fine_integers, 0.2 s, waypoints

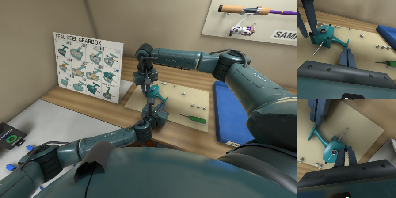R 511 -162 55, 0 0 -100, -1 100 0, 12. L 412 -216 29, 64 -69 -34, -74 -68 0, 2. Base. Head -20 49. Camera 102 -27 479, 62 -23 -75, -35 -94 0
51122,-16242,5450,136,-31408,-1,1213,41181,-21556,2868,20604,-9080,14480,180,0,0,0,-3540,8484

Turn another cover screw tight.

51276,-16393,5253,8351,-30268,22,813,41180,-21559,2859,20476,-9157,14429,287,-31,-3,1,-3546,8481
